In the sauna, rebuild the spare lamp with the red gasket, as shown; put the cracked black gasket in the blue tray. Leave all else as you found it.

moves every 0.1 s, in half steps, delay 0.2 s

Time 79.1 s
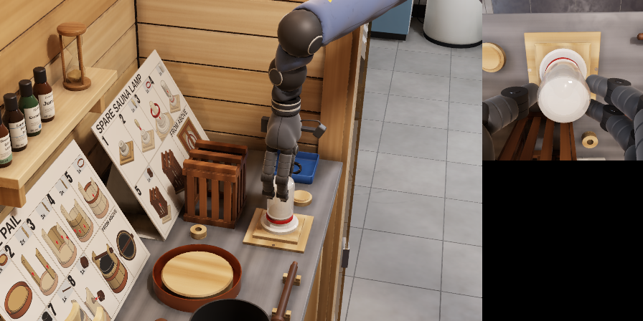C531 R526730617500600500452500412048t500464676i515534678m485535678e617616670

R497496499500602500500e498526508
R497496499500602500500
R497496499500602500500e497522507
R497496499500592500500e498506501
R497496499500574500500e502476492
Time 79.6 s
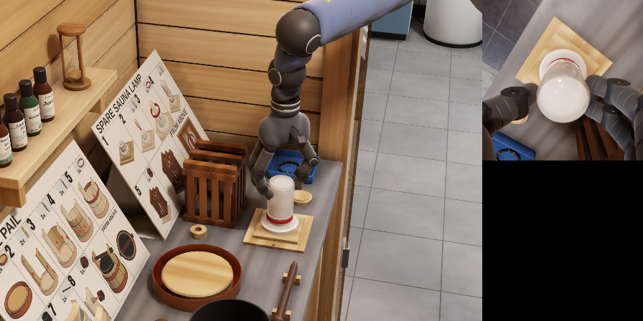C531 R526731617500600500401500485048t500463676i515534678m485534678e617622672

R498496501500548500500e501468487
hold
R498496501501504502500m500490498
hold
hold
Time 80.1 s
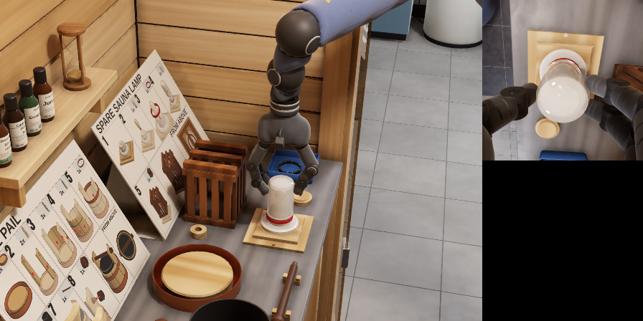C531 R526731617500600500403500523048t500463677i515533678m485534677e617617670

R501498497500500500500
hold
hold
hold
R501496497500500500500
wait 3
R500496500501498502500t500512497i500492498m500493499e501494497
R498496501501496502500t500503500i500498500m500498500e500484493
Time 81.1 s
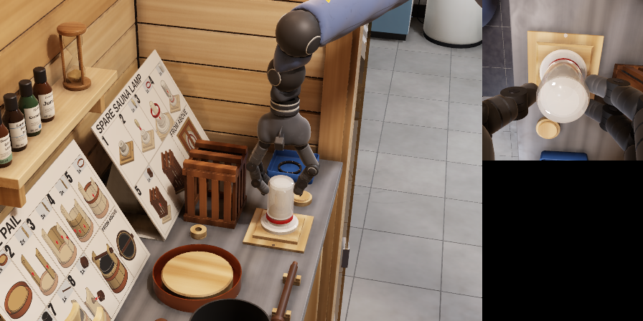C531 R526731617501600500403501523048t500463676i515534678m485534678e617617670

Rt500499500i500501500m500501500e499482491
R500496500500494500500t500498500i500503500m500503500e499482491
R500498500500476500500t500498500i500504500m500504500e500484493
R502498499500456500500t500497500i500506500m500505500
R501496497500434500500t500496500i500506500m500505500
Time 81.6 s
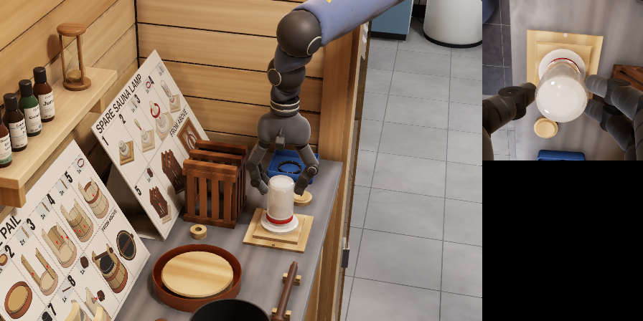C531 R525731617500600500402500519053t500460677i515535678m485536678e617612668

R501498497501418502500m500504500
R501498497501410502500t500499500
R503496498500404500500
R502496496500400500500
R501496497498398501500e498482489
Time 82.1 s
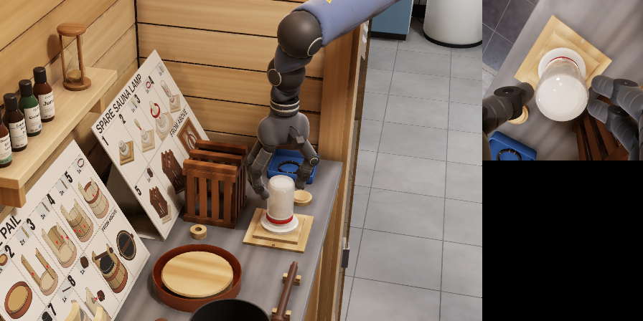C531 R525731617500600500412500453063t500456677i515542678m485541678e617609666

R501498497498398501500
R501498497501398502500e498476485
R501498497501398502500
R501496497501400502500e498474482
R502496499500400500500
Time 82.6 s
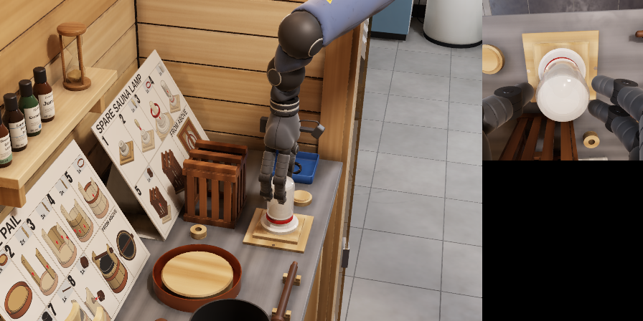C531 R525731617500600500485500401063t500456677i515542678m485541678e617602662

R501496497500398500500e497474481
R501498497498398501500
R501496497499400503500e497474481
R501496497501400502500
R501496497501400502500
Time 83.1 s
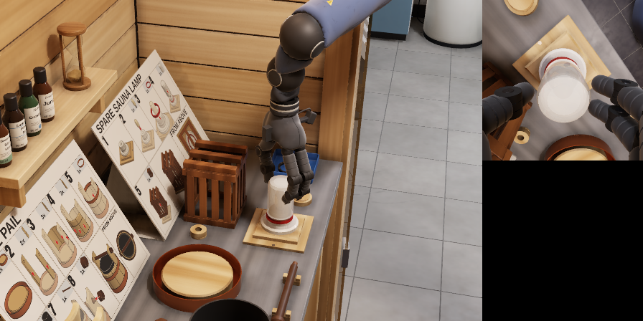C531 R525731617500600500569499428063t500456677i515542678m485541678e616595657

R502498496500398500500e495476477
R503498498498398501500
R501496497498396501500e496470472
R501496497499396503500
R500496496501394502500
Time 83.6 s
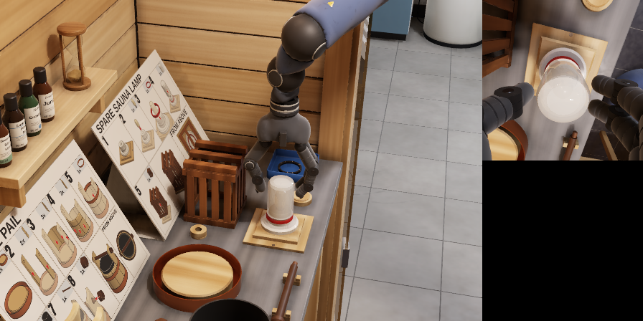C531 R525731617500600500599500512063t500456677i515542678m485541678e615587650

R502498496501394502500e491474468
R501498497498398501500
R502496499498400501500
R502496499500414500500e496500498
R502496499501432502500e502522525
